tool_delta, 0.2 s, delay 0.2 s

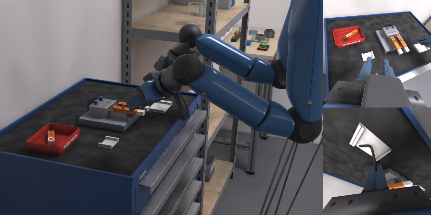R -4 578 1645, -48 87 -3, 48 24 -84, 4. L -47 502 1346, -54 62 57, 72 0 69, 30. Base. Camera 639, 1 35 93, 100 -4 0

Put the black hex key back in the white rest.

R533509502487516427496 L500500500 B500500500
